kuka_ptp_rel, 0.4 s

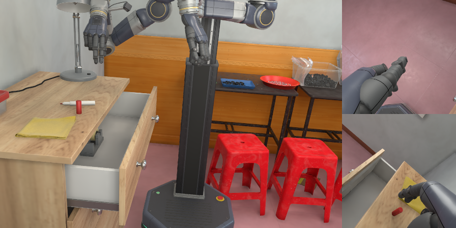R joints 91 58 -53 117 71 -97 2, 381 -382 1127, 1 2 -100, 99 10 1, 96, tips 15 -12 123, 23 106 124, 6 106 125, -10 40 66, -21 39 60. L joints -66 96 74 56 81 99 -102, 514 -90 1168, -5 -40 -91, -34 -86 39, 0, tips 65 -96 80, 23 -80 105, 5 -84 111, -13 -78 106, -32 -69 91. Torso joints 667. Camera 1514 -71 1371, -93 -4 -36, -7 100 6

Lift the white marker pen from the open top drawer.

R: PTP_REL {A1 -1.63, A2 -3.63, A3 -2.50, A4 -12.96, A5 -0.66, A6 7.17, A7 -16.34}
R: GRIP(80.0)
R: SET_thumb({thumb_x 0.2, thumb_y 11.9, thumb_z 1.0})
R: SET_index({index_x 0.1, index_y -14.4, index_z 1.2})
R: SET_middle({middle_x 0.2, middle_y -12.2, middle_z 0.0})
L: PTP_REL {A1 3.08, A2 1.00, A3 3.07, A4 4.75, A5 11.44, A6 1.39, A7 -10.98}
